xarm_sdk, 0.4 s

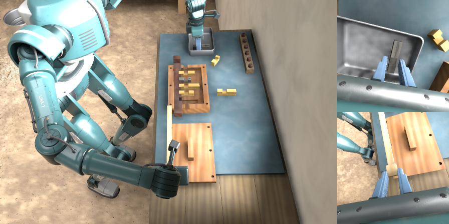R 511 -345 890, -21 55 -81, 94 34 -1, 23. L 409 303 839, 8 3 -100, 33 -94 0, 26. Base. Camera 714 -782 1756, -25 58 -77, 94 34 -5
right.set_servo_cartesian([511.3, -345.1, 890.3, -179.1, -36.2, 109.1])
right.set_gripper_position(175)
left.set_servo_cartesian([408.8, 303.0, 839.3, -180.0, -4.6, 19.4])
left.set_gripper_position(201)
base.move(0.0, 0.0, 0.0)

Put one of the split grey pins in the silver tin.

right.set_servo_cartesian([511.5, -345.0, 890.5, -179.1, -36.3, 109.1])
right.set_gripper_position(57)
left.set_servo_cartesian([408.4, 302.0, 855.3, -180.1, -4.7, 19.4])
base.move(0.0, -0.1, 0.0)
